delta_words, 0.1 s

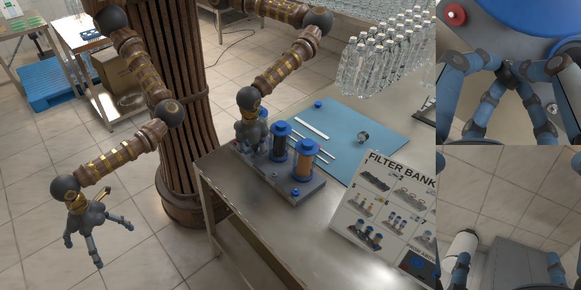R -505 932 532, 0 100 0, 27 0 -96, 195, tips 0 -110 179, 109 0 179, 0 109 179, -109 0 179. L 72 831 838, 6 98 18, 80 -16 57, 14, tips 0 19 177, 29 1 179, 0 -15 174, -28 1 180. Base. Camera 924, -6 69 72, 100 8 0

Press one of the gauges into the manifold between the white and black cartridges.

R right 0m500500500 L up 8 tipaway 0 open 2t500500500i501500500m500498500r500500500 B500500500
